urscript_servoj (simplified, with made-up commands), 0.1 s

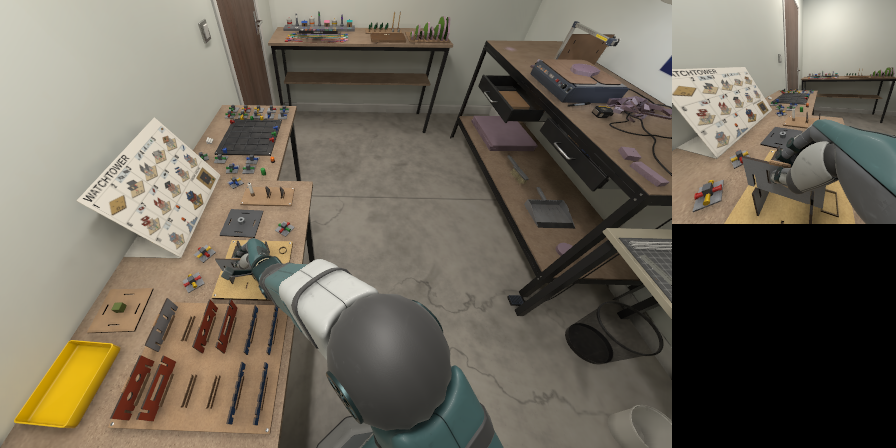R joints -91 42 99 -19 56, 8 699 114, -51 48 -71, 65 76 6, 0, tips 15 42 124, 24 54 126, 6 54 125. Torso joints 643. Base. Head 52 50. Camera -13 234 732, 39 51 -77, 79 -61 0
servoj([-1.5927, 0.7253, 1.7330, -0.3238, 0.9767])
rq_move(255)
set_thumb([0.015, 0.042, 0.124])
set_index([0.024, 0.054, 0.126])
set_middle([0.006, 0.054, 0.125])
set_torso([0.643])
set_base([0.000, 0.000, 0.0000])
set_head([0.9138, 0.8740])

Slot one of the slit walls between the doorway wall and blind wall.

servoj([-1.5933, 0.7336, 1.7310, -0.3301, 0.9770])
set_thumb([0.022, 0.085, 0.096])
set_index([0.018, 0.030, 0.113])
set_middle([0.004, 0.029, 0.109])
set_base([0.000, 0.000, 0.0001])
set_head([0.9118, 0.8738])
